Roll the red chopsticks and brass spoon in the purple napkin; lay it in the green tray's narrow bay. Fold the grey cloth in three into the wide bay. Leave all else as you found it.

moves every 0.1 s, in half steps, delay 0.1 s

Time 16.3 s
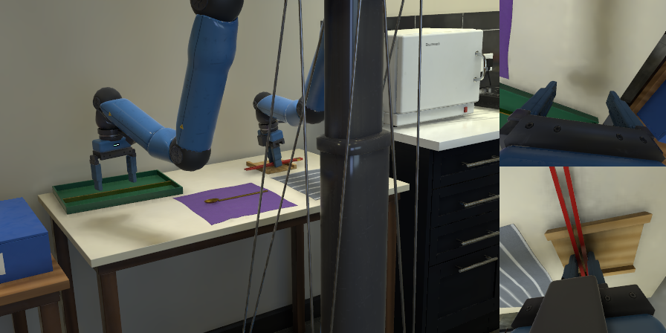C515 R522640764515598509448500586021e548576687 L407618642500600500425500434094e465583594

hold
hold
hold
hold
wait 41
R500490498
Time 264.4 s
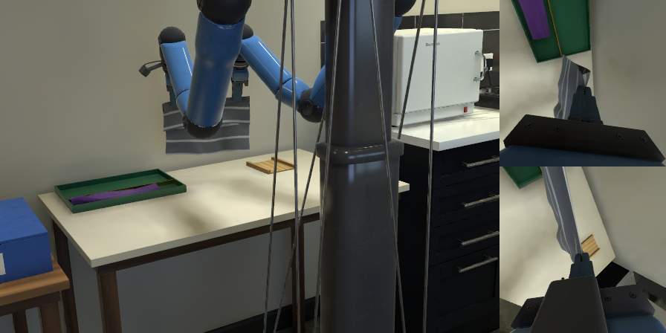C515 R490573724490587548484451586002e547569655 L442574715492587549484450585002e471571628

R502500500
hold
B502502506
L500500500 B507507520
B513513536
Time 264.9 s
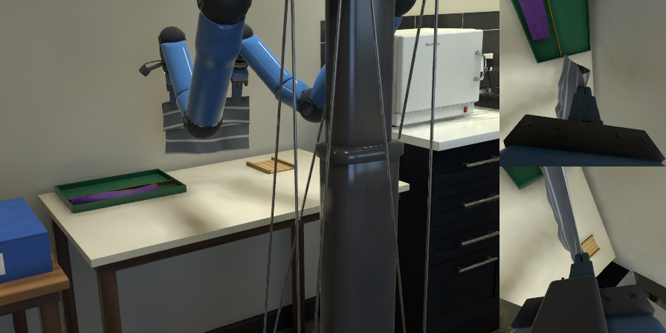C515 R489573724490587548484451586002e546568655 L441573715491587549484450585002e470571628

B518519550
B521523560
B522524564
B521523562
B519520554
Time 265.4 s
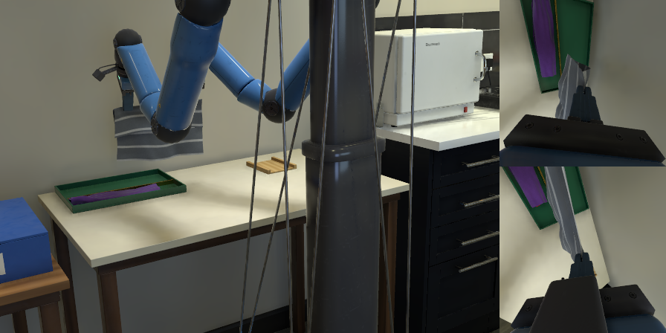C515 R448573715481587545468451581002e518568658 L403574696482587546468451581002e449571616

B514515542
B508509526
hold
hold
hold
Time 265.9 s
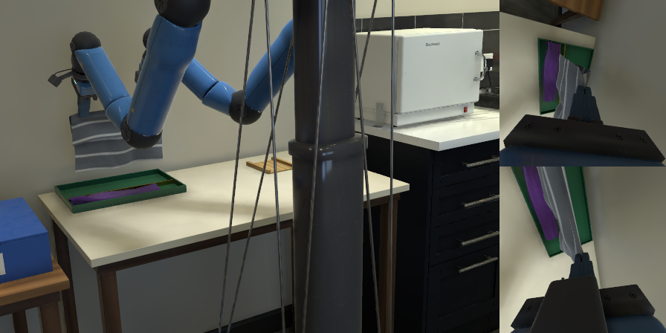C515 R422573703475587543457451576002e499568656 L380574679476587544458450576002e436571606

hold
hold
hold
hold
hold
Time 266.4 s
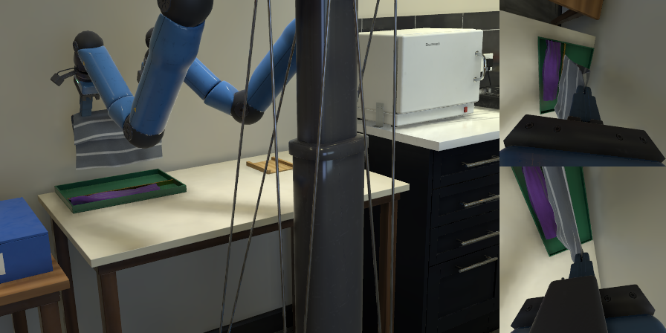C515 R423573703475587542458451576002e499568657 L380574679476587543458450576002e436571606

hold
hold
R500500500500500500500 L500500500500500500500
R498508500e500510500 L498510500e500510500
R500524500e500526500 L500524500e500526500
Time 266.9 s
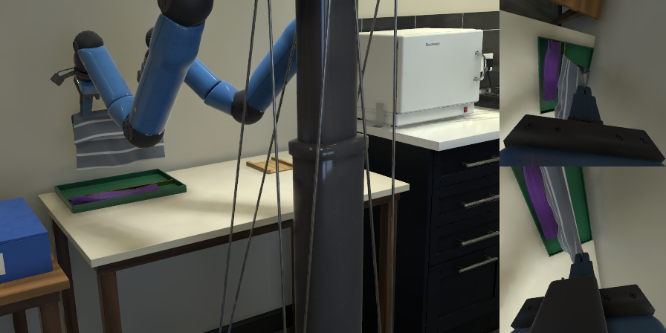C515 R423573703474587542458451576002e499568657 L381573679476587544458450576002e436571606

R502540500e500540500 L502538500e502540500
R504546501e502544499 L502546500e502544499
R504544501e502542499 L502544500e502542499
R502534500e498536501 L502534500e500536502
R502518500e498522501 L502518500e500522502
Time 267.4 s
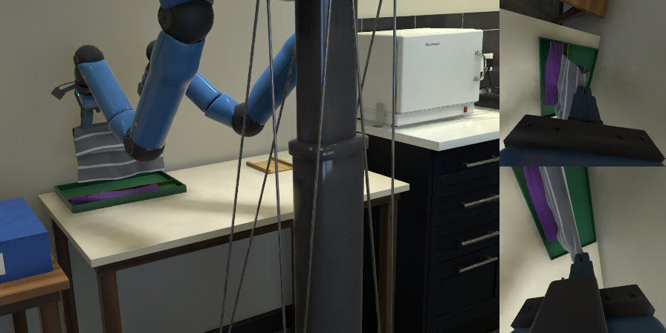C515 R423583703474587542458451576002e500578656 L380584679476587544458450576002e436581606

hold
hold
L502500500
hold
hold
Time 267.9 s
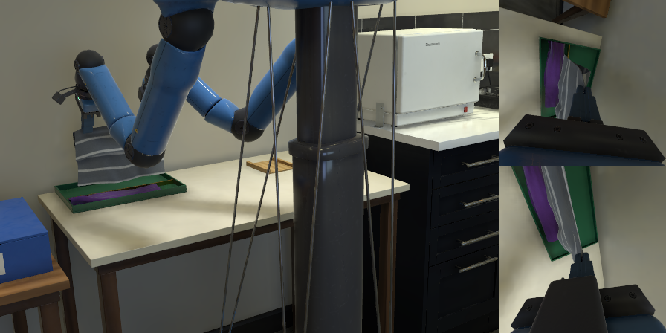C515 R423585703474587542458451576002e499581657 L380586679476587544458450576002e436584606

hold
hold
hold
hold
hold
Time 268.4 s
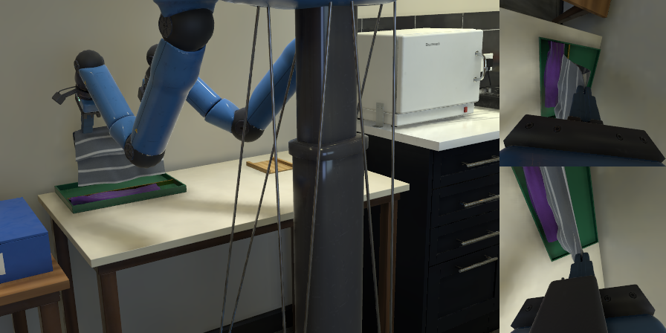C515 R423585703474587542458451576002e499581657 L380586679476587544458450576002e436584606

hold
R500506506 L499502506
R498512514502502499500 L497506512
R495520521 L493514519501498502500
R491528529504500499500 L487524526
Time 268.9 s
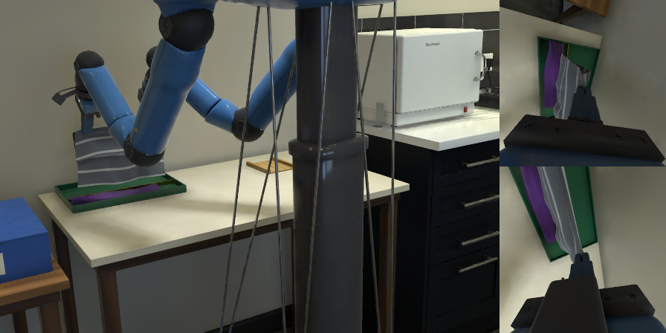C515 R422587705475587543458450576002e499581657 L380587681476587544458450576002e436583606

R487534534504500499500 L483532533
R484538537 L480534536501498502500
R481536541 L478532538503498503500
R481532543504502501500 L477530542
R480528545 L477528544503498503500
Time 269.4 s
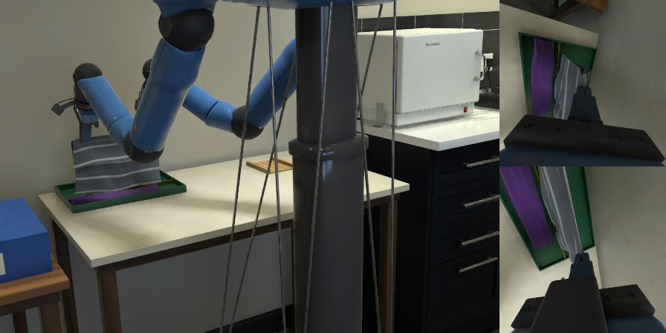C515 R417596714475586545458449575002e499580660 L375596690475586545458449575002e435582609

R480526546504500501500 L477526544
R480526546504500501500 L477526544503500503500
R480528545506500501500 L477524544505500503500
R481532543 L479530542
R481534541504500501500 L480534538503498503500
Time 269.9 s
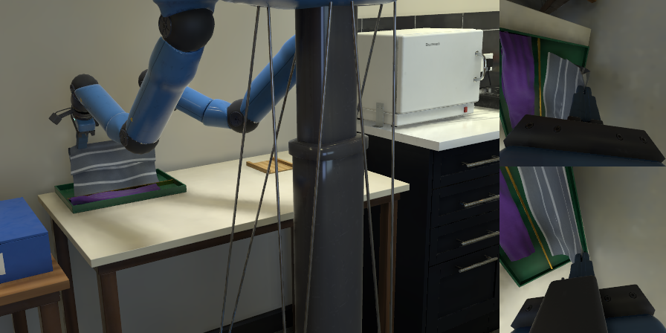C515 R411603726473584547459446573002e496576664 L368603702474584548459446573002e432577614

R484538537504500501500 L480536536503498503500
R484540537504500501500 L480538536503498503500
R484540537504500501500 L480536536503500503500
R485540535504502501500 L481538534503500503500
R488540530504502501500 L485538527503498503500
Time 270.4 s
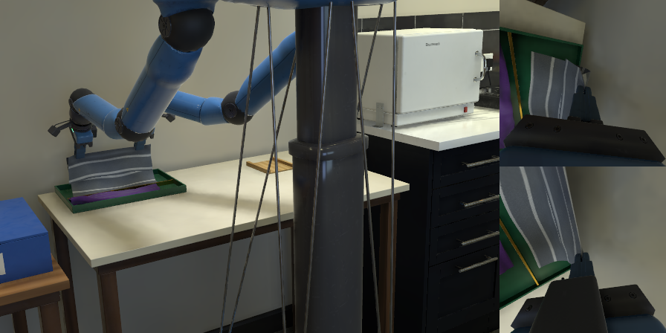C515 R405614736472582549460443572002e493571669 L362614712473583550460444572002e429570620

R493538521504500501500 L491536518503498503500
R503534503 L500532502
R514530485 L510530484501500502500
R522530471502500499500 L518528470
R526532463504500499500 L522528460501498502500
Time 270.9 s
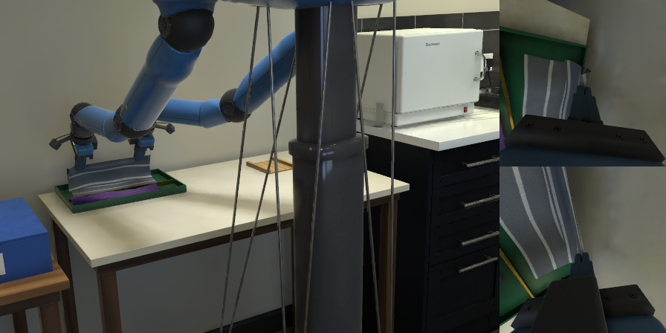C515 R405624736471581551460441571002e493571669 L363624712472581551460441571002e429571619

R524534461 L522532460503498503500
R524538463502502500500 L520536462
R522538469504502501500 L519536468501500502500
R519536474 L515534475501500502500
R515528481 L511526482
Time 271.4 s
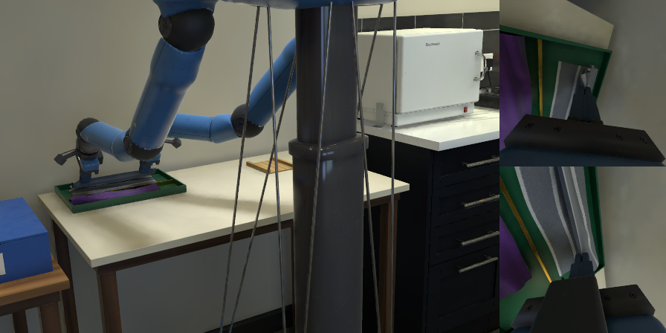C515 R410632727470579553462439569002e500579663 L367632703470580553461440570002e435580611

R511518490502500500500 L507516487502500500500
R507510496 L503508495
hold
R504502501 L500500500
hold
R504502501500500498510 L502500500500498502510
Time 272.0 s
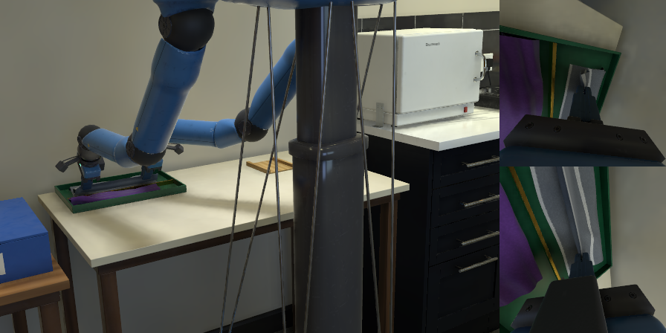C515 R411635725469579554462438569002e502582661 L369635701471579554461439569002e437583608

R504500501500500498507 L502498500500498502507
R504498501500502498514 L500496500502498500514
R504498501 L500496500
R502496499500500498508 L504496499500500500507
R503494495 L507494498
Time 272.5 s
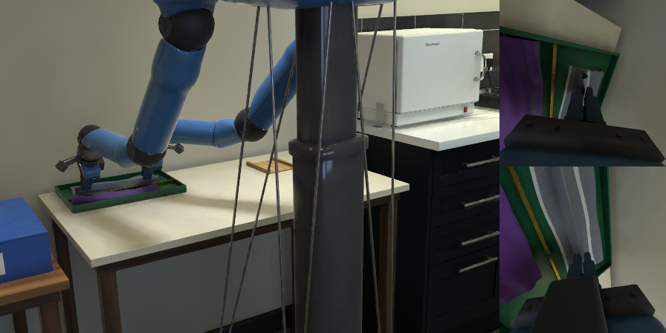C515 R412635725470579554462439569008e502582661 L368635700470579554461438568009e437583608

R507490489500500498515 L508490492500500502507
R511480482499500498500 L512478485498500500500
R515468475497500497508 L514466477496500499507
R517458467496500499500 L517458467496500499500
R522452460496500499509 L523454458497500497510
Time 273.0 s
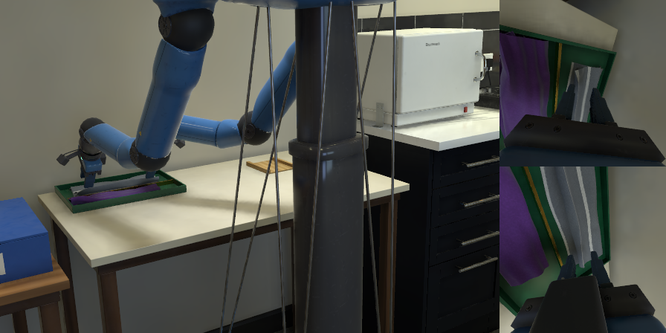C515 R415628719472580552460441570031e505585658 L372628695470580552461440570030e441587603

R529450450495500497500 L529450450495500497500
R534450439491500494509 L534448440491500496509
R538448431489500493500 L538448431489500493500
R542448424489500493511 L542448424489500493511
R543448420489500493500 L543450420487500493500
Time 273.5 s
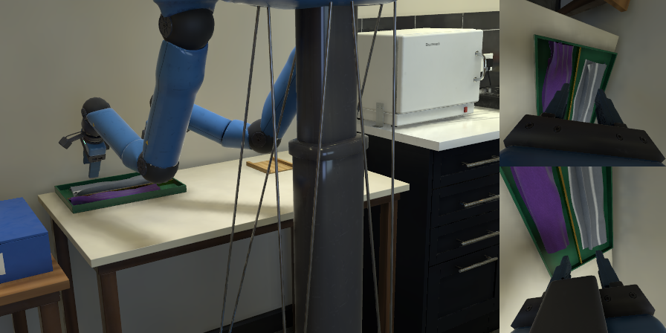C515 R424615704475585547458447574056e510589653 L380615680473584547459446573057e445591597

R543448422489500493500 L543450422487500493500
R541452428489502493500 L541452428489500493500
R535458437489502493500 L537458437491500494500
R524470455 L526470455493500496500
R515482473495500497500 L516482471495500497500
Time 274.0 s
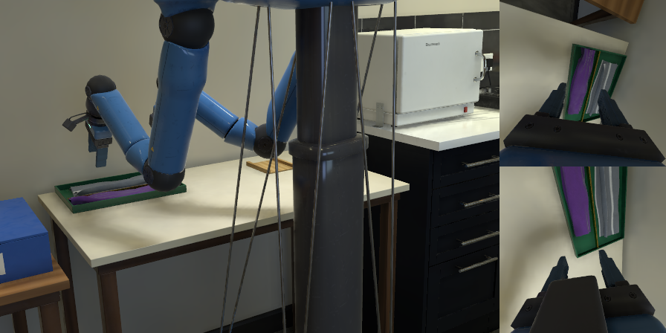C515 R435602685479590539456456578060e513591647 L391602661477589539456455578060e449594590

R508492485 L507492487
hold
L500500500
hold
hold
hold
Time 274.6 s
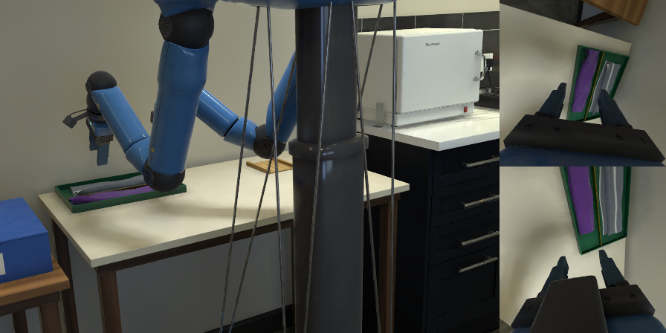C515 R436601682480591537455458579060e513591646 L393601658478590537455457578060e450595589

hold
L498500501
hold
hold
hold
hold
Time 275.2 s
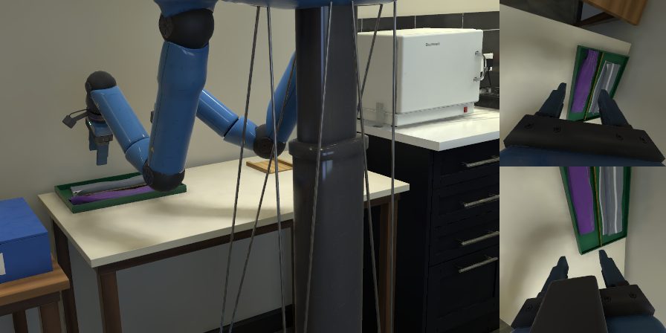C515 R436601682480591537455458579060e513591646 L392601658478590537455457578060e449595589

hold
hold
hold
hold
hold
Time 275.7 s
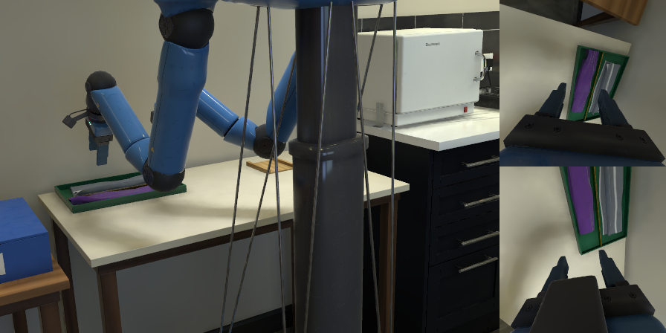C515 R436601682480591537455458579060e513591646 L392601658478590537455457578060e449595589

done
